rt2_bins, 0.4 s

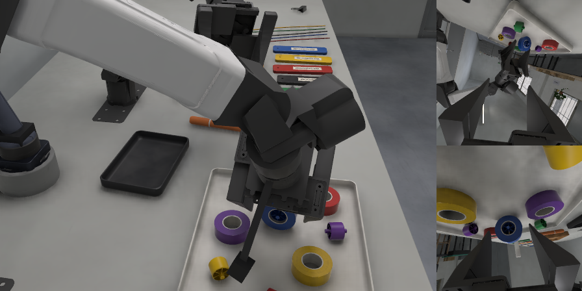R 426 -59 41, 9 63 -77, -99 14 0, 75. L 340 98 159, 30 -91 -29, 93 35 -12, 75. Camera 418 -519 464, -14 81 -56, 99 16 0

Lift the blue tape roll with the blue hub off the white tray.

0 130 134 121 129 127 129 0 128 128 128 128 128 128 0
